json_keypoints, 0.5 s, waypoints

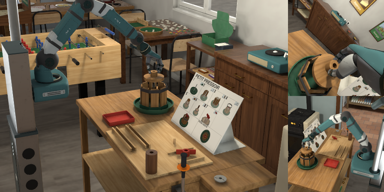R 670 23 1086, -1 -2 -100, 100 4 -1, 33, tips 16 23 125, 21 72 125, 5 71 125. Base. Camera -367 -2143 1882, 38 85 -37, 91 -41 0
{"arm": {"points": [670.9, 25.4, 1206.3, 643.5, 21.9, 1086.5, 696.7, 24.1, 1086.1], "thumb": [16.2, 22.9, 124.5], "index": [20.7, 71.6, 125.3], "middle": [4.5, 70.7, 125.1]}, "base": [0.0, 0.0, 0.000]}

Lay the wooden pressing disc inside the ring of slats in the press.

{"arm": {"points": [670.2, 25.1, 1143.7, 651.0, 23.2, 1023.7, 689.4, 23.7, 1023.7], "thumb": [17.2, 37.8, 121.4], "index": [20.2, 62.6, 123.4], "middle": [4.9, 65.1, 123.3]}, "base": [0.2, 0.0, 0.000]}
